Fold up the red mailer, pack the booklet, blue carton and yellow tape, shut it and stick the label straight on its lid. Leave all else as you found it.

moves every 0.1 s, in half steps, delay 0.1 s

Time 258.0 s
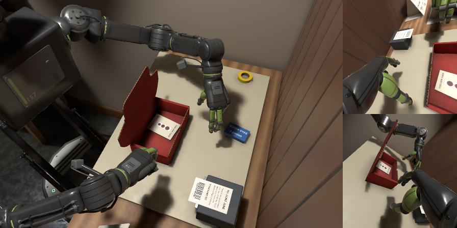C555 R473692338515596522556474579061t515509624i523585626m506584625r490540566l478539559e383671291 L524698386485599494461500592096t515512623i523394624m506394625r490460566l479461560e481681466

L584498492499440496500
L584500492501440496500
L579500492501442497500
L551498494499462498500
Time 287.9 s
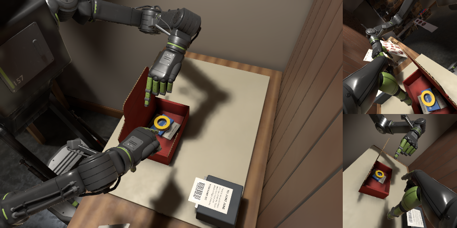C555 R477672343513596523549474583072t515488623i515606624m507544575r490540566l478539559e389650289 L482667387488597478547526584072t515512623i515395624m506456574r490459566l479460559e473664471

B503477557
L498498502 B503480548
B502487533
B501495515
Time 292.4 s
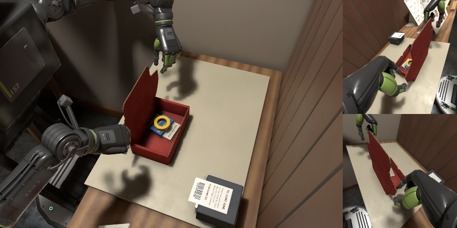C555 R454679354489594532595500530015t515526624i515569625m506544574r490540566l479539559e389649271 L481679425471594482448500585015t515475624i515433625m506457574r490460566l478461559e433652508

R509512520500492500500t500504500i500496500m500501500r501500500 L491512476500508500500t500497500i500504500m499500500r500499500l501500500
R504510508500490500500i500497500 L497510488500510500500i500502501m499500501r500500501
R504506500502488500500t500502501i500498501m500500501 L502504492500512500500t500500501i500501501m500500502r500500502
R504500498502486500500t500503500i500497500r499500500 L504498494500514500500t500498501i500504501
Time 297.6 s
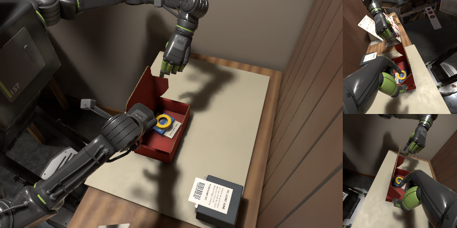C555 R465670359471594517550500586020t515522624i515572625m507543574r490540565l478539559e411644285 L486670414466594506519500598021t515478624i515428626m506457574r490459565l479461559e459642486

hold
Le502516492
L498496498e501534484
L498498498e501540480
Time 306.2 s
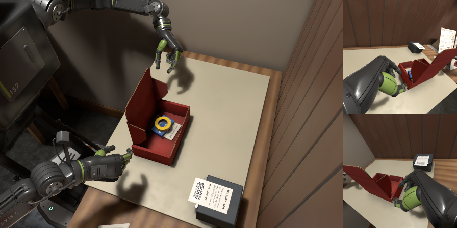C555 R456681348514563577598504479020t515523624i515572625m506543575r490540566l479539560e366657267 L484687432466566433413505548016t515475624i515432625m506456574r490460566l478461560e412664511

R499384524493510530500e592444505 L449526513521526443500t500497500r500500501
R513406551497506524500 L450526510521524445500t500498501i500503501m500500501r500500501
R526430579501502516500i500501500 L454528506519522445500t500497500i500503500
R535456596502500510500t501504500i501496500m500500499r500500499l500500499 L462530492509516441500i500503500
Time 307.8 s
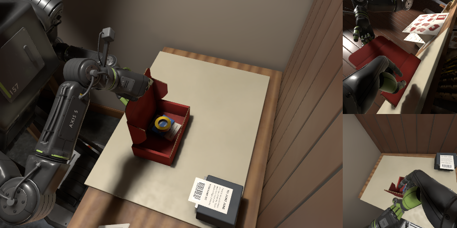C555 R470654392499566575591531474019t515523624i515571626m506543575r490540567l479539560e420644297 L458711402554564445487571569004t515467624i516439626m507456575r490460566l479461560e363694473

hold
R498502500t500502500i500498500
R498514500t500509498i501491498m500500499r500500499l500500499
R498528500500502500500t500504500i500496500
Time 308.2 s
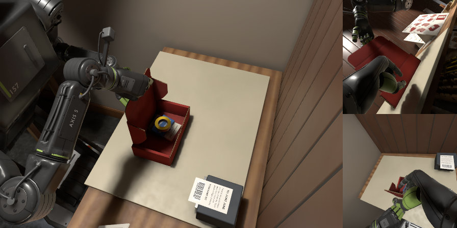C555 R470654393499566575591531474019t515523624i515571626m506543575r490540567l479539560e420644297 L458711401554564445487571569004t515467624i516439626m507456575r490460566l479461560e363694474

R500534500t501510498i502490498m500500498r500500498
R500534500t500501501i500499501m500500501r499500500
R498524502t500502501i500497501m500500501r500500501
R498512506t499496501i499499501r500500501
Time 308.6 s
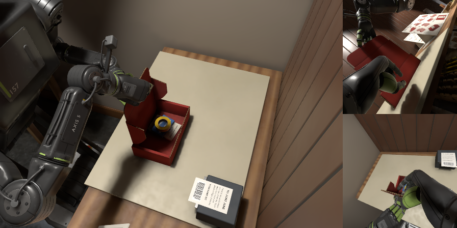C555 R470661393500566575591531473006t516531623i516562624m506543573r490540565l479539559e419648297 L458711401554564445487571569004t515467624i516439626m507456575r490460566l479461560e363694474

Ri500495500
R498500502t500497500i501494500
Ri500495500
Ri500494500
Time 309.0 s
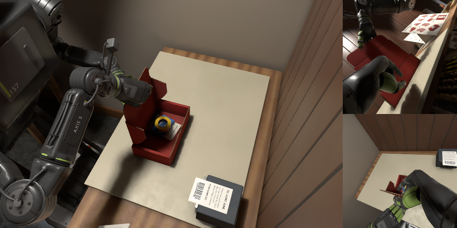C555 R470663394500566575591531473008t515528625i516559626m506543574r490540566l478539559e419649297 L458711401554564445487571569004t515467624i516439626m507456575r490460566l479461560e363694474

Ri500494500
Rt500505499i501495499
R500500498502500506500t501520495i503483493m500500498r500500498l501500499
R504502498507500520500t500506500i500499500m500501500r499500500l500500501
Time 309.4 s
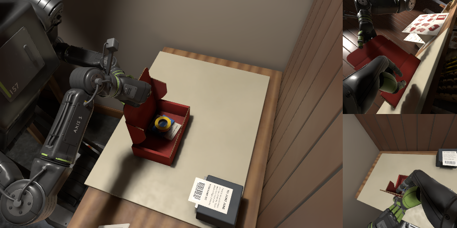C555 R470663394500566575591531473004t515528624i517552626m506543574r490540566l478539559e419649297 L458711401554564445487571569004t515467624i516439626m507456575r490460566l479461560e363694474

R508502496511502529500t500502500i501496499
R508502496512502533500t502517494i503483492m500500499r500501499l500500499
R508504496512500535500t504531486i506469481m500500497r501500497l501500497
R508506496514500535500t505537481i507466476
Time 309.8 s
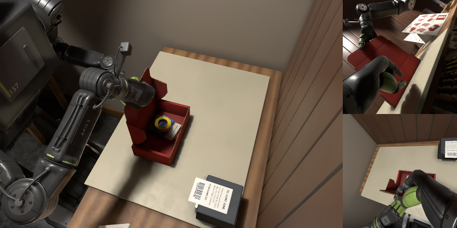C555 R471663394489560579583549475000t515532624i518546624m506544574r490540566l478539559e420650299 L458711401554564445487571569004t515467624i516439626m507456575r490460566l479461560e363694474

R506508496514500535500t506536482m500500497r500500497l501501497
R506510496514498535500t507537482i507468478m500500497r500500497
R506514496514500535500i507469478m500500497l500500498
R504518496512500535500m500500497r500500497l500500498
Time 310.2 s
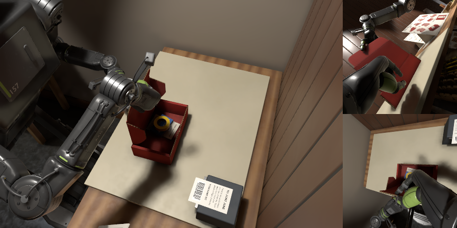C555 R473664393474547585568571481000t514532624i518544623m506544570r490540562l479540556e421651302 L458711401554564445487571569004t515467624i516439626m507456575r490460566l479461560e363694474

R504524496512500535500
R504530494512500535500i507470479m500500497r499500497l500500498
R504532496512502535500
R504534496512502535500i507471480m500500497r500501497l500501498
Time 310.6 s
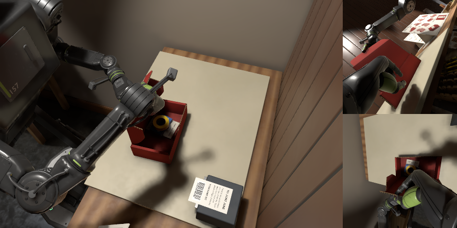C555 R474667393463530588547588489000t515531624i518543623m507544566r490541559l479540554e423654306 L458711401554564445487571569004t515467624i516439626m507456575r490460566l479461560e363694474

R502536496512502537500
R500538496512502535500
R500538496510502536500t505539481i506473481m500501499r499501498l500501499
R500540496510502536500
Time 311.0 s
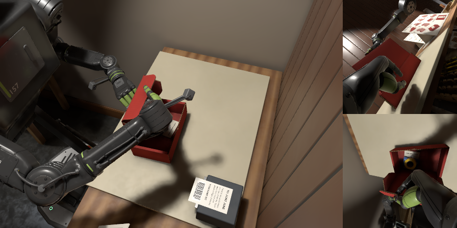C555 R475672393458513590525597498000t516531624i518542622m507544564r490542558l479541552e423658311 L458711401554564445487571569004t515467624i516439626m507456575r490460566l479461560e363694474

R500540496510500534500
R498540496510500534500
R498534496505502530500
R498524498501502516500
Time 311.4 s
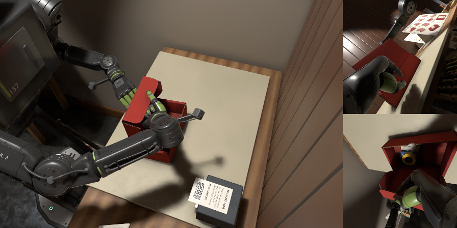C555 R475678392457490590496599509000t517530624i518541622m506545563r490543557l478542551e424661319 L458711401554564445487571569004t515467624i516439626m507456575r490460566l479461560e363694474

R498512498496500504500i506474482
hold
hold
hold
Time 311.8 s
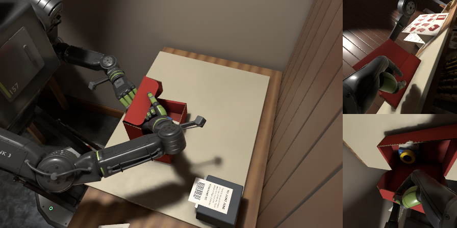C555 R475680392459484590488599512000t517530624i518542622m506545563r490543557l478542551e425662321 L458711401554564445487571569004t515467624i516439626m507456575r490460566l479461560e363694474

R500496496489500485500e499490480
R502486496485500471500
R502480496482500467500
R502480496482500467500
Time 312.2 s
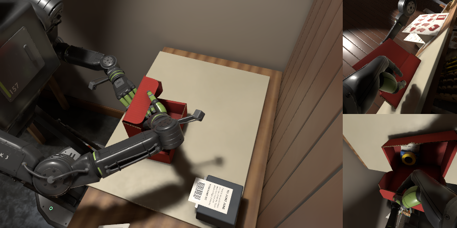C555 R476678392457494590501600508000t517530624i518542622m506545563r490544557l478542551e424661318 L458711401554564445487571569004t515467624i516439626m507456575r490460566l479461560e363694474

R504476496482500465500
R504476496482502465500
R504476496484502465500t503540480i506474483
R504474496484500465500t502531488i504480488r500500499
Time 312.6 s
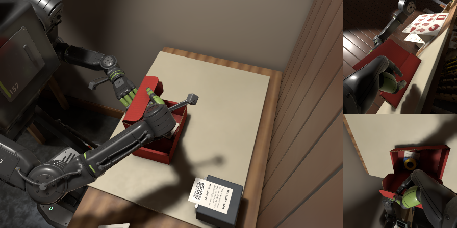C555 R477674392458510590522597499000t517531624i518542622m506545563r489544557l478542551e424658312 L458711401554564445487571569004t515467624i516439626m507456575r490460566l479461560e363694474

R507476490484500467500t501511497i502493496
R511478485485500471500t501498500i500501500r500500501
R511482487489500477500t501497500i500502501r500499500e501476482
R508488492493500482500t500495499i499504501r500499500
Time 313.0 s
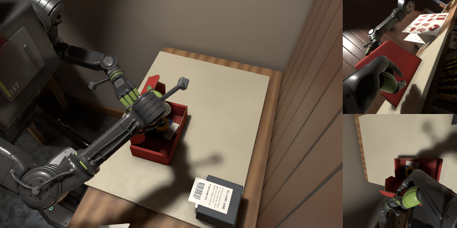C555 R479669390463530588547588489001t516529624i518544623m506545563r489544557l478542551e423654307 L458711401554564445487571569004t515467624i516439626m507456575r490460566l479461560e363694474

R504494496t499487499i497523501m500499505r500500502l500498503
R500496498i498522501m500499506r500498506l500499503
Rt499496500i498518500m500500506r500499504l500499504
Rt499505501m500500504
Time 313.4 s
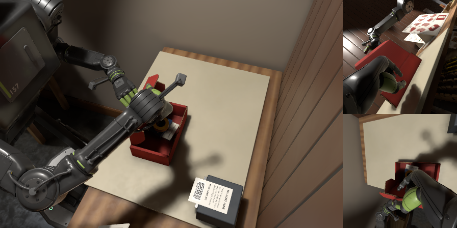C555 R480668389465534587551585488022t516517624i516563625m507544568r490542561l478541554e424652306 L458711401554564445487571569004t515467624i516439626m507456575r490460566l479461560e363694474

Rt499508501i499503501m500501503r500499503l501498504
Rm500500502
R502494498498500498500t500496500i500508500m500500502r500499503l501499503
R523476487495502488500t500493500i500508500
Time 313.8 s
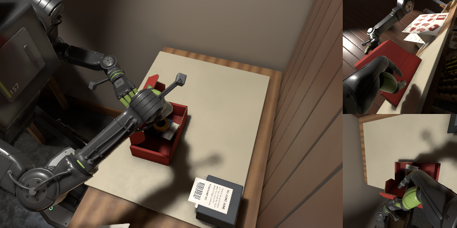C555 R480668389465534587551585487018t515524625i515569626m507544571r490541565l479539558e424652306 L458711401554564445487571569004t515467624i516439626m507456575r490460566l479461560e363694474

R543456478493500478500m500500502
R523448481488500465500m500499502
R492450490484500453500
R474452493481500445500
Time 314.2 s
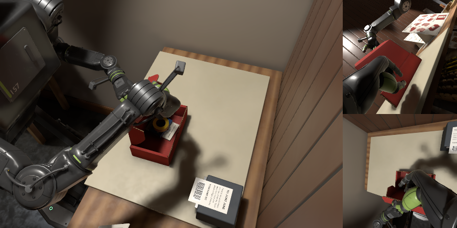C555 R486660386474546585567572481028t515517625i515576626m507544574r490540566l479539559e425646305 L458711401554564445487571569004t515467624i516439626m507456575r490460566l479461560e363694474

R468456494479500445500t500495500i500505500
R460476500475500449500
R454496508470500453500
R447512515466502456500
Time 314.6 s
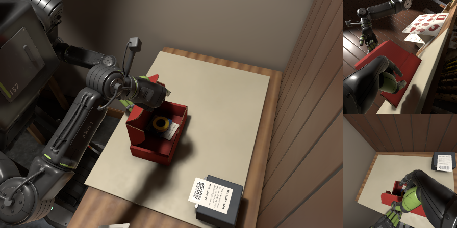C555 R480655385496567574589536472034t515513625i515581626m507543574r490540566l479539559e420642296 L458711401554564445487571569004t515467624i516439626m507456575r490460566l479461560e363694474

R445520517464502456500
R443522519464502456500e511488511
R443522519464502456500e517490521
R445524517464502458500e524492537
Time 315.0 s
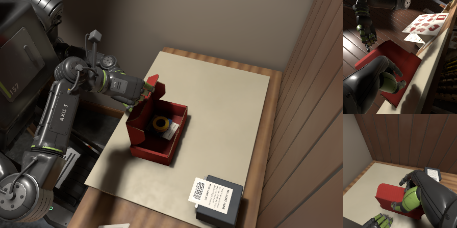C555 R469660388523581554594497465035t515512625i515581626m507543574r490540566l479539559e421640296 L458711401554564445487571569004t515467624i516439626m507456575r490460566l479461560e363694474

R451522516468502462500e526498545
R470512509481500477500e518496531
R490502502494500492500e507498512
hold
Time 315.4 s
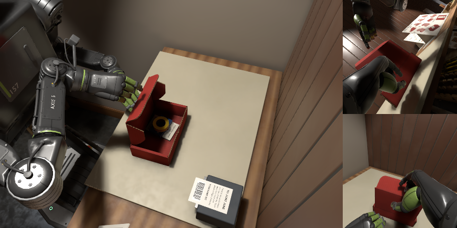C555 R462664390542582539590470468035t515512625i515581626m507543574r490540566l479539559e425639303 L458711401554564445487571569004t515467624i516439626m507456575r490460566l479461560e363694474

R500498498500500500500
R498498498
R498502498t500504500i500496500 L500498498
R504514492500498500500t501509499i501493499m500500499 L507498490
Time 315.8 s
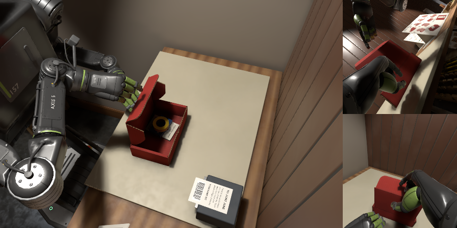C555 R462664390542582538589469468035t515512625i515581626m507543574r490540566l479539559e426639304 L458711401554564445487571569004t515467624i516439626m507456575r490460566l479461560e363694474

R511528487t500506500i500496500m499500500 L517498481
R523528483500498500500t501507499i501493499 L521498477
R533524484t501514498i501486498m500500497r500500497l500500498 L519498477
R537522484t500502500i500497500m500501500r501500500l500500501e489504483 L511498485
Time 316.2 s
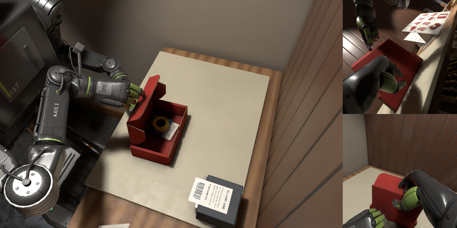C555 R465668388542582538590469469025t515520624i515575625m506543574r490540566l479539559e423642301 L461711398554564445487571569004t515467624i516439626m507456575r490460566l479461560e367696473

R535522486t499496501i499504501m500500501r500500501l500500501e491502486 L504498496500498500500
R533522486i498508501m500500502e491506486
R533524486i499506501e494506490
R535526484500500502500t500499500e494506492
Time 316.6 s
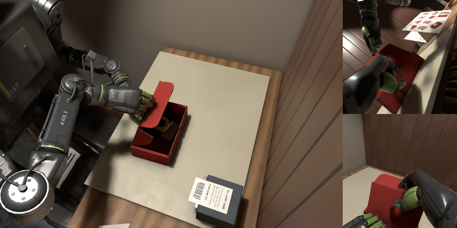C555 R474674385542582539590469469023t515520624i515574625m506543574r490540566l479539560e421643298 L463711396554564445486571569004t515467624i516439626m507456575r490460566l479461560e369697472

R535526484502500506500t500501500i499501500
R533524484507502518500i499499500
R531522486509502530500i499499500
R525520489512500535500t500506499i500493499l500500499
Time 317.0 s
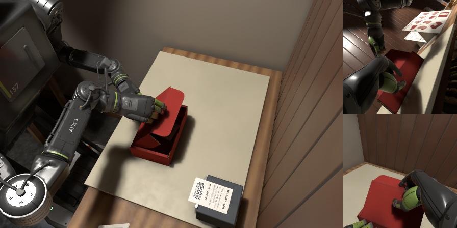C555 R480678383537584540592475468024t515521624i515577626m506543574r490540566l478539560e420644296 L463711396554564445486571569004t515467624i516439626m507456575r490460566l479461560e369697472

R522520491512500535500t501511498i501486498m500500497r500500497l501500497
R518520491512500535500t501518496i502479496
R516520493514500537500t501509498i501486497m500500497r500500497l501501497e506488506
R512522495514500537500t500498500i500496499m500500497r500500497l500500498e508490510
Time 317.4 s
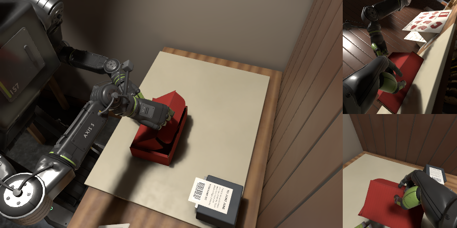C555 R486683380512587549594505467006t516534622i516567625m506543571r490540563l479539557e420642296 L463711396554564445486571569004t515467624i516440626m507456575r490460566l479461560e369697472

R510522498512500537500t499488503i498505502m500500502r500500502l500500502
R510524498512500537500t499489503i498505502r500500502l500500503
R510524498512500535500t500496501m500500504r500500504l500500503
R508524498512500535500t500499500i500496499
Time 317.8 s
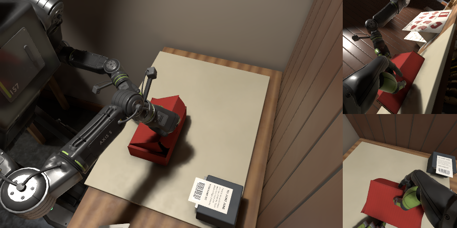C555 R489687379492583556590530469017t515526624i515572626m506543572r490540564l479539558e422641299 L463711396554564445486571569003t515467624i516440626m507456575r490460566l479461560e368697472

R508526498512500537500t500503500
R508530498512500537500t500507499i501490498m500501500r500500499
R506532500512498535500t501509498i501489498m500500498r500500498l501500498
R506534500512498531500t501506499m500500497r500500497 Li499498500
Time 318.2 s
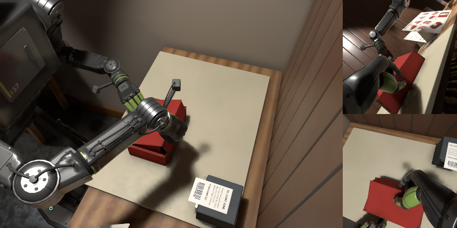C555 R492693378470571564577557473013t515529624i515571625m506544574r490540565l478539559e425644305 L462711396554564445486571569003t515467624i516441625m507456575r490460566l479461560e368697472

R502534502509498528500m500500497l500500498 Li499497500
R496522504505498518500t500501500r500501498 Li499495501
R490510506m500500498r500501498l500501498
Li499494502
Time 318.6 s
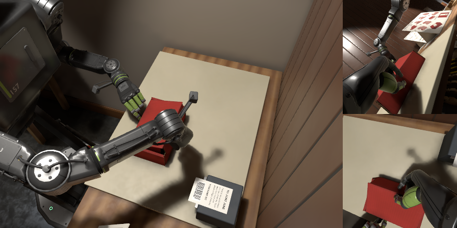C555 R494697377460562568568569476008t516532623i516566624m506544570r490541563l478539557e428647313 L462711396554564445487571569002t515467624i516442624m507456575r490460566l479461560e368697472

Rm500500498r500500498
Rl500500499 Li498493502
R486502507496500490500t499500500i500498500m500500501r500500501l501500500
R484496505491500478500t499495501i499501501m500500502r500500502l500500502e488492465 Li498492502
R486492505489500473500t499492501i499502501m500501504r500499505
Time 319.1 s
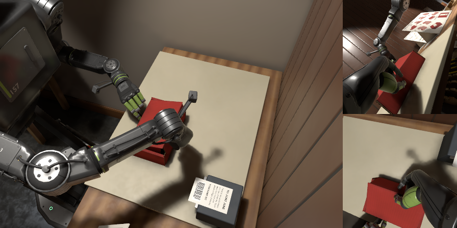C555 R494697377463564567570567475008t516532623i516567625m506543568r490541561l479540555e427647311 L462711396554564445486571569003t515467624i516441625m507456575r490460566l479461560e368697472

R488488503489500471500t500492501i499503500 Li498492502
R488482503491500476500m500500502r500500502l500500502
R486476505493498482500t500496500i499502500m500500502r500500501 Li498493501
R484474507495498486500 L500498498
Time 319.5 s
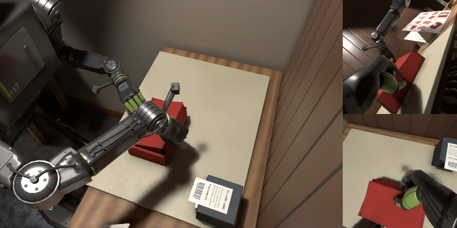C555 R493695377477575561582549470019t515524624i515572625m506544572r490540565l478540557e425645304 L462711396554564445486571569004t515467624i515439626m507456575r490460566l479461560e368697472

R482474507498500490500t500498500m500500502l500499501
R482476505500500498500
R482480505502500508500t500502500i501496499l501499501
R484490505507500520500t500507499i501491498m500500499r500500499l501500500
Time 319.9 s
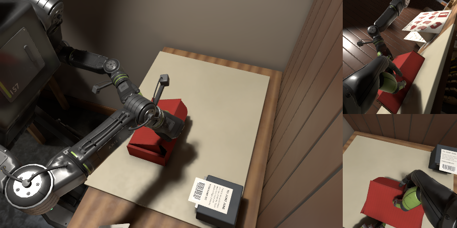C555 R490690378483579560585542469023t515522624i514576626m507544574r490540566l478539559e424642301 L462711396554564445486571569004t515467624i515439626m507456575r490460566l479461560e368697472

R488498505511500529500t501508498i501489498m500500497r500500498l501500498
R494508502512498531500t501506499r500500497 Li499494501
R496514502509498530500m500500497r500501498l500500498
R496512502507498520500t500501500r500501498e509504520
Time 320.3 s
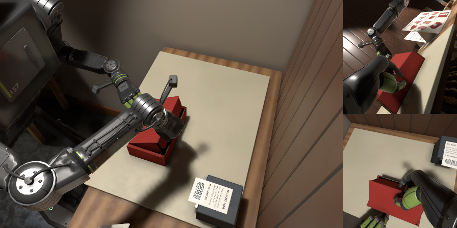C555 R489689379472572564578556471015t515528623i515572625m507544572r490540565l479539558e425643304 L462711396554564445486571569004t515467624i515439626m507456575r490460566l479461560e368697472

hold
Rm500500499l500500499
Rt499494501i499502501m500500504r500500502l500500502
R492502504500500504500t499497501i499503501r500499504l500500503
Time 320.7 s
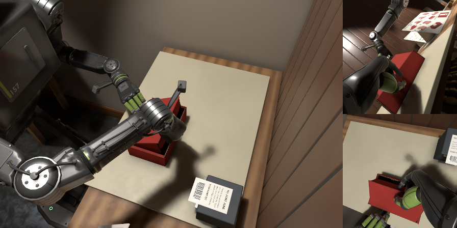C555 R489690379465566566572564474011t516530623i516569624m507544570r490541562l479539557e426643306 L462711396554564445486571569004t515467624i516439625m507456575r490460566l479461560e368697472

R498510502505500514500t500495501i499501501m500500502r500500502l500500502 Li499494501
R502518500507500522500m500500501r500500502l500500501
R504522498509498524500i499496500
R504524498509498522500t500501500i500498500
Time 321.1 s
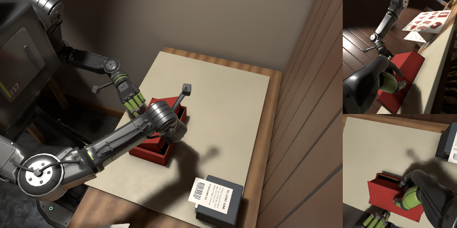C555 R490692379460561568566571475018t515525624i515572626m507544573r490540565l478539559e427644309 L462711396554564445486571569004t515467624i516439625m507456575r490460566l479461560e368697472

R504522498505500514500t500506499i500495499m500500499r500500499l501500499 Li498495501
R502518500502500506500t500508499i501493499m500500497r500500497l501500498
R500510500t500508499l501500497
Rm500500497r500500497
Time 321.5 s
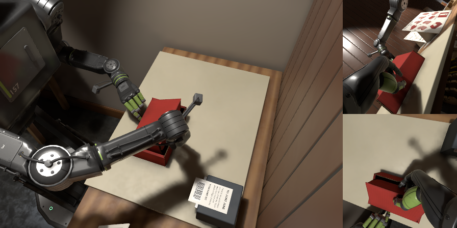C555 R491696378454554570559578479016t515526624i515571625m507544573r490540565l479539558e429647315 L462711396554564445486571569004t515467624i515438626m507456575r490460566l479461560e368697472

Rm500500497r500500497l500500498 Li499496501
Rt500505499m500500497l500500498
Rt500503499i500496499
R498504498498500498500t500501500i500499500m500500501r500500501l500500501
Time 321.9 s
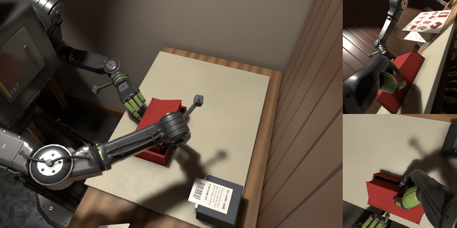C555 R492697378454554570559578479015t515527624i515570626m507544569r491540562l479539556e429647316 L462711396554564445486571569004t515467624i515438626m507456575r490460566l479461560e368697472

R500510496498502492500t500499500i500497500m499500506r500500504l500500504
R502514494495502486500t500503499i500496499r499500505
R500512496493500484500t500508498i501491498m500500502r499501501l500500501
R498506496496500490500m500500497r500501498l500501498 Li499497500
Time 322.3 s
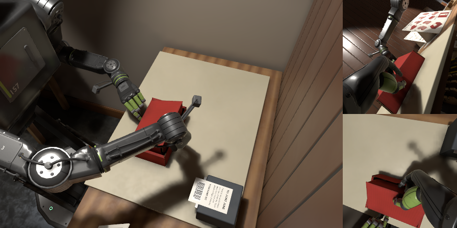C555 R492698377456557570562575477017t516525624i515571626m506543572r491540564l479539557e428648314 L462711396554564445486571569004t515467624i515439626m507456575r490460566l479461560e368697472

R498502498r500500497
Rm500500497r500500497l500500498
hold
R498498498500500496500t499505499i500495499
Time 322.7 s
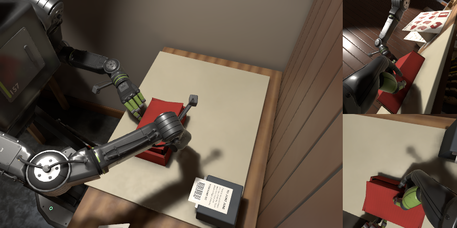C555 R493700377460561568566571475014t516527624i516569625m506543570r490540562l478540556e428648313 L462711396554564445486571569004t515467624i515439625m507456575r490460566l479461560e368697472

R500494498493498486500t500502500i500498500m500500501r500500501 Li499497501
R502492498487498477500t500499500i500501500l500500501
R504490498485496473500t500497500i500503500e495482478
R504488498485496471500t500496500i500505500e495480478 Li499499500
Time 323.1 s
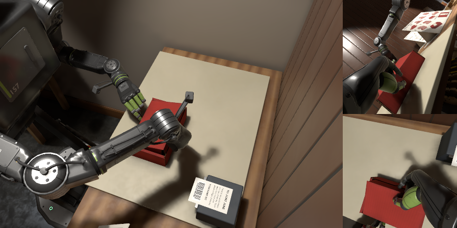C555 R493699377465568565572563473015t516526624i516569625m506543570r490540562l478540556e427647310 L463711396554564445486571569005t515467624i515438626m507456575r490460566l479461560e368697472

R504488498485496471500e495482480
R504490500485496471500t500498500i500502500e495484482
R502496500484498469500t500498500m500500502r500500502l501500501e493490482 Li499500500
R500500500486498469500
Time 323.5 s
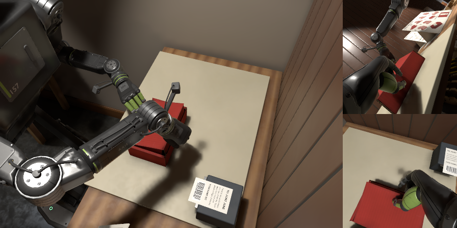C555 R495698376478580556583545469021t516522624i516573625m506543570r490540562l478540557e426643306 L463711396554564445486571569005t515467624i515437626m507456575r490460566l479461560e368697471

R498508498488500469500t500499500m500500502l501500501 Li500501500
R498514498489500471500t499500500l500500501
R498520500491500472500 Li500502500
R498524500493500476500t498501500e494518496 Li500501500
